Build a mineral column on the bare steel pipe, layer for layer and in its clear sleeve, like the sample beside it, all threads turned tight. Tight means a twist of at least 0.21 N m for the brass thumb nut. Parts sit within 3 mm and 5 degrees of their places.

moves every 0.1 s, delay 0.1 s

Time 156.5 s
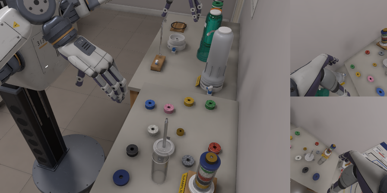C543 R476598364500600500595500470096t515488623i521606624m504606625r487607622l472604602e399590322 L535595458500600500405500530096t515512623i521394624m504394625r487393622l472396602e493587536

hold
Lm500502500
Li498500500m500519499r500511501l500502501
Li496500500m500544485r500542494l502524507
Li495500500m501555462r502563467l506554496
Lm502541456r503551448l507561468
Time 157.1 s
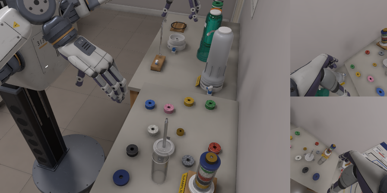C543 R476598364500600500595500470096t515488623i521606624m504606625r487607622l472604602e399590322 L535595458500600500405500530086t515512623i518395624m504427618r487422620l473411608e493587536

Li498500500m502518469l504538454
Lm501504487l502511463
Lm500501494l500500484
Lm500500495r500500495l501499494
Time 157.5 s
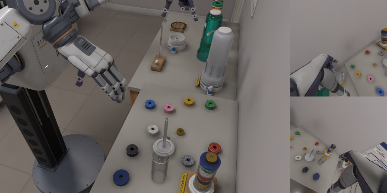C543 R476598364500600500595500470096t515488623i521606624m504606625r487607622l472604602e399590322 L535595458500600500405500530072t515512623i516395624m506456579r490460571l479461563e493587536

Ll500500498 B500497495
Lr500500498 B500490481
Lr500499499 B500480463
B501471447
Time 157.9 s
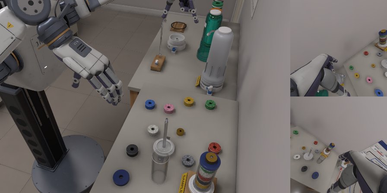C543 R473598360500600499594500467096t515488623i521606624m504606625r487607622l472604602e396590320 L535595452500600499406500533072t515512623i515395624m506456574r490460567l479461560e494587533

B502465437
B503464433
B505466435
B506472445
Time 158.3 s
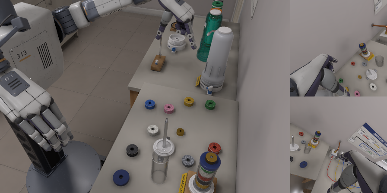C543 R448598329500600500587500450096t515488623i521606624m504606625r487607622l472604602e368590307 L526595409500600500413500550072t515512623i515394624m506456574r490459566l478461560e501587500

B505479460
B502489478
hold
hold
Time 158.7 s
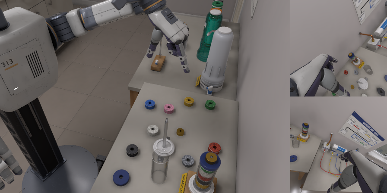C543 R433598315500600501581500441096t515488623i521606624m504606625r487607622l472604602e347590300 L519595386500600501419500558072t515512623i515394624m506456574r490459566l478461560e504587475

hold
hold
hold
hold
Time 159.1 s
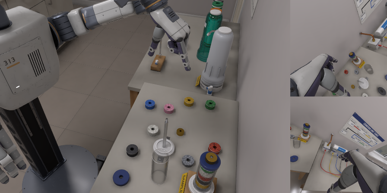C543 R435598317500600500581500442096t515488623i521606624m504606625r487607622l472604602e348590301 L520595389500600500419500558072t515512623i515394624m506456574r490459566l478461560e504587476

hold
hold
hold
hold
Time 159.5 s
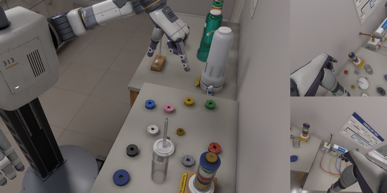C543 R434598317500600500581500442096t515488623i521606624m504606625r487607622l472604602e348590301 L520595389500600500419500558072t515512623i515394624m506456574r490459566l478461560e504587476

L500501499t500499500i500501500
L502506499499500501500t500488501i500511501
L505514498497500502500t500488501i500512501
L511528497494499504500t500492501
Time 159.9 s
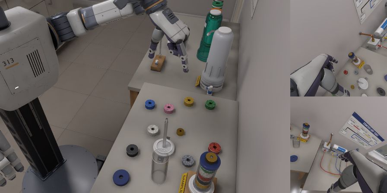C543 R434598317500600500581500442096t515488623i521606624m504606625r487607622l472604602e348590301 L520596388499600499419500558062t515505624i515402625m506456574r490459566l478461560e504588476

L516540495491499506500t500494500i500505500
L519550493490499507500t500493501i500508501r500500499l500500499
L521554493489499507500t500497500i500502500l501500500
L520556493488499507500e502535521
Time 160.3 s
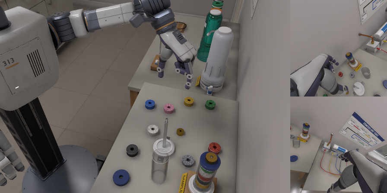C543 R434598317500600500581500442096t515488623i521606624m504606625r487607622l472604602e348590301 L525609386493599489418500557050t515498625i516410625m506456574r490459566l478461560e506598480

L520557493487499508500
L519557493488499508500
L518557494488499508500
L518558494488499508500
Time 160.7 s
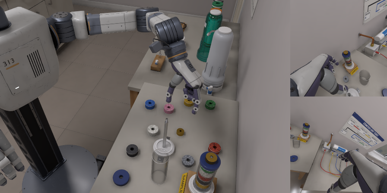C543 R434598317500600500581500442096t515488623i521606624m504606625r487607622l472604602e348590301 L533634382481594472417500556049t515497624i515409625m506456574r490459566l479461560e507612487

L517559494488499508500
L517559494488499507500e495529508
L516558495488499507500
L516559495488499508500
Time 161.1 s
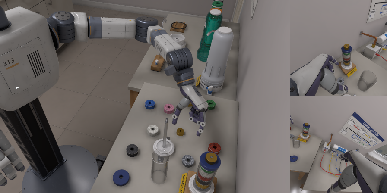C543 R434598317500600500581500442096t515488623i521606624m504606625r487607622l472604602e348590301 L539657379472586457417500555049t515497624i515409625m506456574r490459566l479461560e505625491

L515558495488499508500
L513556495488499507500
L511551497489499506500
L507537498492499505500
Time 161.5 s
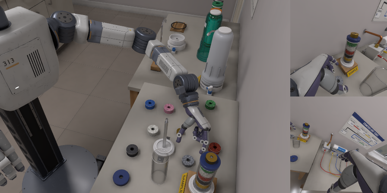C543 R434598317500600500581500442096t515488623i521606624m504606625r487607622l472604602e348590301 L545679376463574444416500555049t515497624i515409625m506456574r490459566l479461560e503638490

L504523499496499503500
L501511499498499501500
L500505500
hold
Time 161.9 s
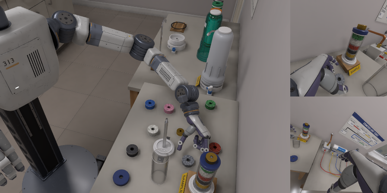C543 R434598317500600500581500442096t515488623i521606624m504606625r487607622l472604602e348590301 L546688376461569439416500554049t515497624i515409625m506456574r490459566l479461560e500646488

L500500500
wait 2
L499504500t500496500i500507500
L499509500
L499512500t500496500i500507500
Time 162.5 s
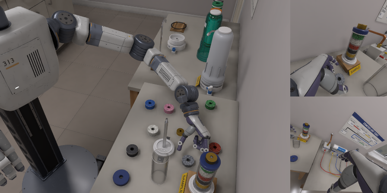C543 R434598317500600500581500442096t515488623i521606624m504606625r487607622l472604602e348590301 L546688376462570439416500554048t515497624i516411625m506456574r490459566l479461560e500646488

L500512500t500496500i500506500
L500515500t500496500i500506500
L500517500t500496500i500505500e498505496
L500514500t500496500i500505500
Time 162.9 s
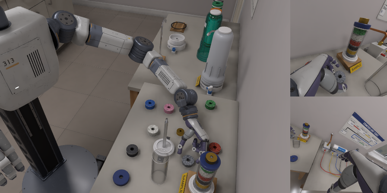C543 R434598317500600500581500442096t515488623i521606624m504606625r487607622l472604602e348590301 L546693376461570439416500554038t515491624i516420625m506456574r490459566l479461560e499649487

L500510500t500496500i500504500
Lt500496500i500504500
Lt500496500i500504500
Lt500496500
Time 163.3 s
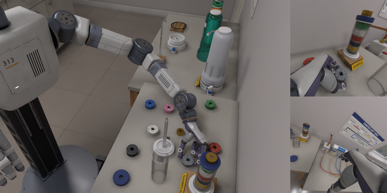C543 R434598317500600500581500442096t515488623i521606624m504606625r487607622l472604602e348590301 L546698376461570439416500554032t515487624i516425625m506456574r490459566l479461560e499651486

L500500500t500495500i499504500
Lt500497500i500503500
Lt501492499i501508499m500500498r500500498l500500498
Lt501486498i502513497m500500497r500500497l500500497
Lm500500497
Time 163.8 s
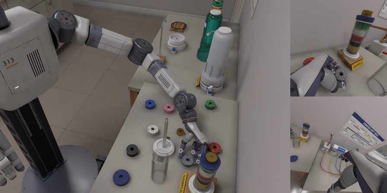C543 R434598317500600500581500442096t515488623i521606624m504606625r487607622l472604602e348590301 L546698376462570439416500554027t515484625i516427625m506456573r490459565l479461559e499650486

Lt500485498i501515497m500500497r500500497l501500497
Lm500500497r500500497
Lt501484497m500500497l501499498
L500497500m500500497r500500497l500500498
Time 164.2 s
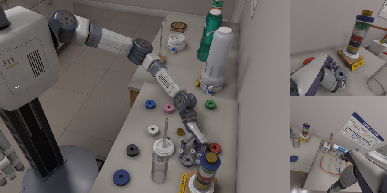C543 R434598317500600500581500442096t515488623i521606624m504606625r487607622l472604602e348590301 L546698376462570439416500554026t515483625i515428625m506456569r491460561l479461555e499650486

L500492500500499500500
L500482500500497500500m500500497r499499497l500500498
L499471501500494500500
L499458501500492500500t501485498m500500497
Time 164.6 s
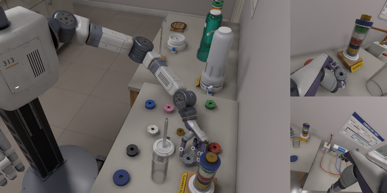C543 R434598317500600500581500442096t515488623i521606624m504606625r487607622l472604602e348590301 L546693376463570438414500552026t515483624i515428625m506456566r490459558l479461553e499649487

L497451502500490500500m500499498r500499499l500499499
L494448504500489500500
L489449507500488501500
L485450510500488501500r500499499l500499499
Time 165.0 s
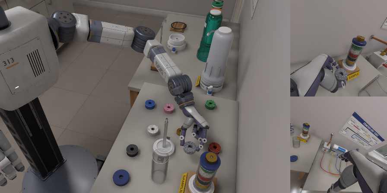C543 R434598317500600500581500442096t515488623i521606624m504606625r487607622l472604602e348590301 L544674377472570434408500539026t515483625i515428625m506455563r490458557l479460552e502639494

L482450512500488500500e499484518
L478453515500487500500e498484518
L474458518499486500500e497485517
L470470520499486501500
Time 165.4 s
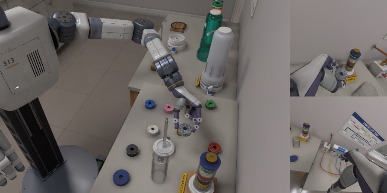C543 R434598317500600500581500442096t515488623i521606624m504606625r487607622l472604602e348590301 L537655382484570430403500522026t515483625i515428625m506455563r490458556l478459551e501633501

L467485522500487501500
L471498520500490501500
L479504514500494500500
L489505507500497501500
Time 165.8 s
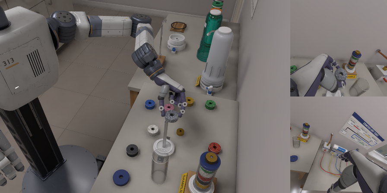C543 R434598317500600500581500442096t515488623i521606624m504606625r487607622l472604602e348590301 L527649389495569428400501507026t515483625i515428625m506455563r490458556l478459551e499631508

L495503503
hold
L499501500
hold
hold
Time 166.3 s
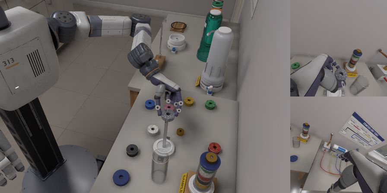C543 R434598317500600500581500442096t515488623i521606624m504606625r487607622l472604602e348590301 L524650391497569428400500505026t515483625i515428625m506455563r490458556l478459551e498631510

hold
L500505500t500485497
L499510500
L499519500
L499525500
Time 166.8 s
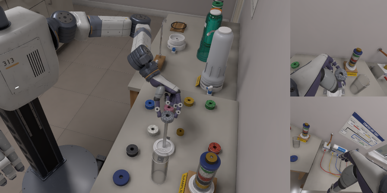C543 R434598317500600500581500442096t515488623i521606624m504606625r487607622l472604602e348590301 L524653391496569428400500505026t514483624i515428625m506455563r490458556l478459551e498632510

L500533500
L500538500
L500544500e496513499
L500546500
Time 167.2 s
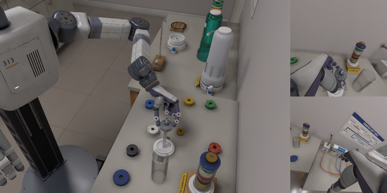C543 R434598317500600500581500442096t515488623i521606624m504606625r487607622l472604602e348590301 L524666391496569428400500505026t514483624i515428625m506455563r490458556l478459551e496636510

L501547500
L500546500
L500541500
L500534500
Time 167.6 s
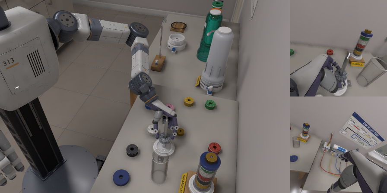C543 R434598317500600500581500442096t515488623i521606624m504606625r487607622l472604602e348590301 L524684391496569428400500505026t514483624i515428625m506455563r490458556l478459551e494643510

L500523500
L500514500
L500506500
hold
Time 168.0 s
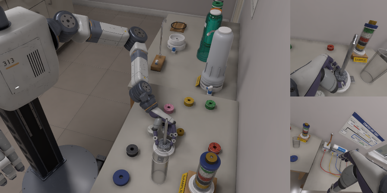C543 R434598317500600500581500442096t515488623i521606624m504606625r487607622l472604602e348590301 L524693391496569428400500505026t514483624i515428625m506455563r490458556l478459551e492648509

hold
L500500500
hold
Lt501492499i501508499
L500500501t500499500i500501500
Lt500502500i500498500
L501499502t500504500i500496500
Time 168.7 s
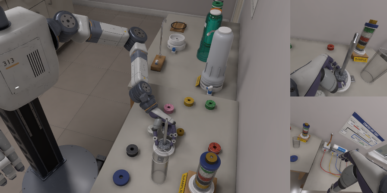C543 R434598317500600500581500442096t515488623i521606624m504606625r487607622l472604602e348590301 L524693392496569428400500505028t514484624i515427626m506455563r490458556l478459551e492648509

L501498504501499500500t500510500i500488500m500501503r500501502l500501501
L500497507501498500500t501511500i500486500m500501506r500503503l501503503
L500494516502496500500t501506500i500490500m500500506r500501506l501502505e499489511
L502489529503494501500t501501500i500497500m500500506r500501504
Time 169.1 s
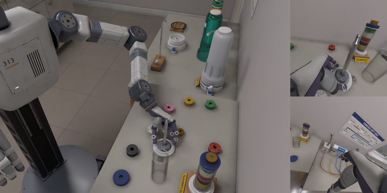C543 R434598317500600500581500442096t515488623i521606624m504606625r487607622l472604602e348590301 L524693393497570428400500504041t514493624i515416626m506456566r490459558l478460552e492648510

L507486540505490502500m500500505r500500503
L513488546506487502500r500500502l500500502
L519491547507485503500m500500502r500500502
L524493546508484503500m500500501r500500502l500500502
